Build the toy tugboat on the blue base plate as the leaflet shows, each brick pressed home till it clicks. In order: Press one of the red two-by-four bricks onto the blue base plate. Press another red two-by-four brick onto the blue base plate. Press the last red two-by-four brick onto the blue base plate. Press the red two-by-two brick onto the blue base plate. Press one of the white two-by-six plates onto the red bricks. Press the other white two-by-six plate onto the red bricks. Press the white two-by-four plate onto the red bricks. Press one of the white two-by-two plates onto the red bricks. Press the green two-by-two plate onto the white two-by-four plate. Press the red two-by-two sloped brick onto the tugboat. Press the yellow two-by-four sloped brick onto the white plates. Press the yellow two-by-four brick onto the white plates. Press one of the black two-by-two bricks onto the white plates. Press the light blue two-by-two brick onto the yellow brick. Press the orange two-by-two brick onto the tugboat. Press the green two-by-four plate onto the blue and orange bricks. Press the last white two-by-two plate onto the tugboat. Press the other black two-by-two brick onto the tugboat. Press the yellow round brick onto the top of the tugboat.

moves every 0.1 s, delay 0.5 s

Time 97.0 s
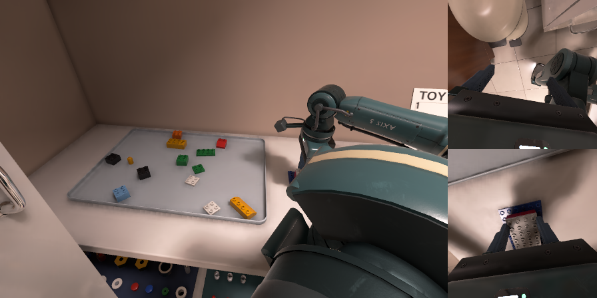C535 R557603356500600502515498599057e609551301 L437677192492599491552512584110e489602141 E450536

R500502500500500499510e500502500
R500500500500500499506e500503500
hold
hold
R500499500
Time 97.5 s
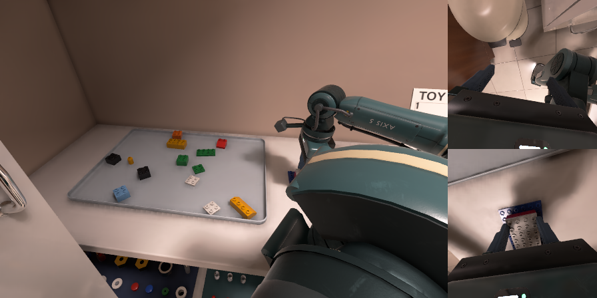C535 R557603357500600502515498599057e609551301 L437677192492599491552512584110e489602141 E450536

R500492500
R497485500
R480486500500501500500
R461490501499503500500
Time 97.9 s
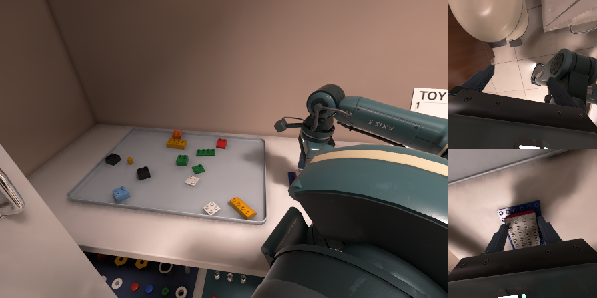C535 R557603356500600502515498599062e609552301 L437677191492599491552512584110e489602140 E450536

R450495502499505500500e480497542
R447498502500506500468e477496543
R446499501500506500500e471495544
R446500501500505500500
